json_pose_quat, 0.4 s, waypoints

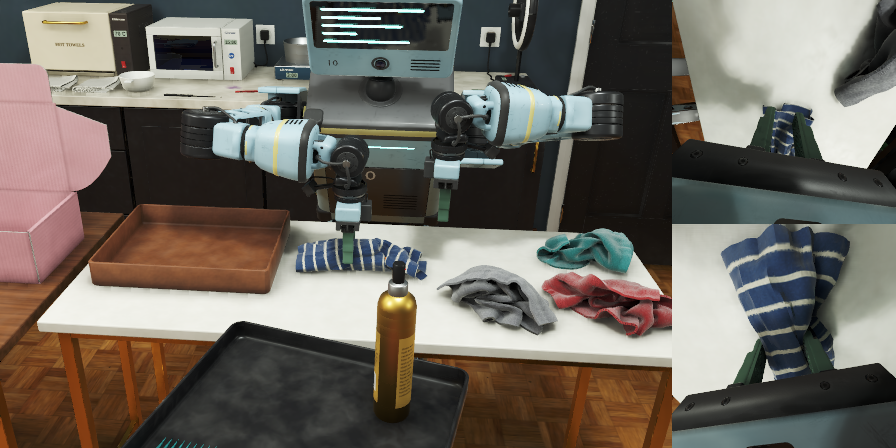R 456 -46 837, 1 0 -100, -100 -1 -1, 46. L 427 145 924, 0 0 -100, 100 -10 0, 24. Base. Camera 1674 38 1477, -90 -8 -43, -9 100 1
{"right": {"position": [0.456, -0.046, 0.837], "rotation": [0.003, -0.710, 0.704, -0.001], "gripper": 0.046}, "left": {"position": [0.427, 0.145, 0.924], "rotation": [0.001, -0.740, -0.672, -0.001], "gripper": 0.024}, "base": [0.000, 0.000, 0.000]}

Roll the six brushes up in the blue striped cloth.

{"right": {"position": [0.457, -0.048, 0.860], "rotation": [0.004, -0.710, 0.704, -0.002], "gripper": 0.040}}
